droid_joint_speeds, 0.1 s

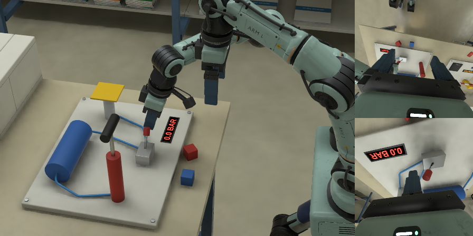R joints -19 49 29 60 -54 74 49, 491 60 92, 26 0 -97, 0 100 0, 0. L joints -23 3 6 71 -23 107 21, 293 173 333, 0 0 -100, 0 100 0, 94. Torso joints 273. Camera 124 1263 1144, 18 -75 -64, -98 -22 -1

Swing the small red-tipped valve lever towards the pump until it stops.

[-0.17, 0.16, -0.03, -0.24, -0.01, 0.09, 0.02, 0.99, 0.00, 0.00, 0.00, 0.00, 0.00, 0.00, 0.00, 0.00, 0.000]
